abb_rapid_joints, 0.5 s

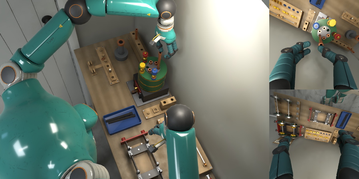R joints 126 98 -73 120 128 -109 -34, 295 -303 405, 1 -1 -100, 0 100 -1, 126, tips 0 -75 146, 12 74 147, -12 74 147. L joints 133 31 -112 54 -42 82 136, 567 27 340, 5 -9 -100, -12 99 -9, 19, tips 0 19 145, 12 -18 146, -12 -18 147. Torso joints 473. Base. Camera 30 -445 1277, 31 38 -87, 80 -61 2
T_ROB_R: MoveAbsJ [125.6,98.2,-73.3,120.5,128.3,-108.9,-33.9], vmax, fine, tool0;
T_ROB_R: g_MoveTo 126.1;
T_ROB_R: Set_thumb [0.0,-74.9,145.6];
T_ROB_R: Set_index [11.5,73.7,146.7];
T_ROB_R: Set_middle [-11.5,73.7,146.7];
T_ROB_L: MoveAbsJ [132.8,31.4,-112.3,53.8,-42.0,82.5,136.5], vmax, fine, tool0;
T_ROB_L: g_MoveTo 19.4;
T_ROB_L: Set_thumb [0.0,18.9,145.3];
T_ROB_L: Set_index [11.5,-17.5,146.3];
T_ROB_L: Set_middle [-11.5,-17.5,146.9];
Set_torso [472.9];
Set_base [0.0,0.0,0.0];

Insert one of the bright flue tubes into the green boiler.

T_ROB_R: MoveAbsJ [125.6,98.1,-73.4,120.3,128.3,-108.9,-33.9], vmax, fine, tool0;
T_ROB_R: Set_index [11.5,73.6,146.8];
T_ROB_R: Set_middle [-11.5,73.6,146.8];
T_ROB_L: MoveAbsJ [131.6,32.3,-112.7,56.8,-42.8,79.7,137.3], vmax, fine, tool0;
T_ROB_L: g_MoveTo 19.5;
T_ROB_L: Set_thumb [0.0,19.1,145.3];
T_ROB_L: Set_index [11.5,-17.6,146.2];
T_ROB_L: Set_middle [-11.5,-17.7,146.8];
